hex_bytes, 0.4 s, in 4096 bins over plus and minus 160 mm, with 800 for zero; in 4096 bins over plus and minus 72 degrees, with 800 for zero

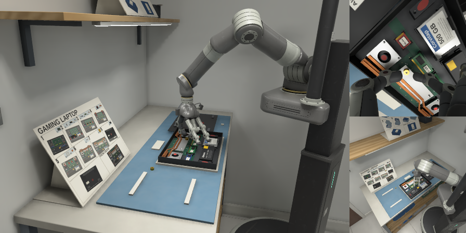R 75 542 1300, 4 100 -5, 57 -7 -82, 23, tips 0 -24 158, 30 125 156, 0 22 160, -30 125 157. Base. Camera 593, 1 32 95, 100 -2 0

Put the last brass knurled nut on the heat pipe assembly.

807806755800800800D84800800800800800800800800800800800800800800800
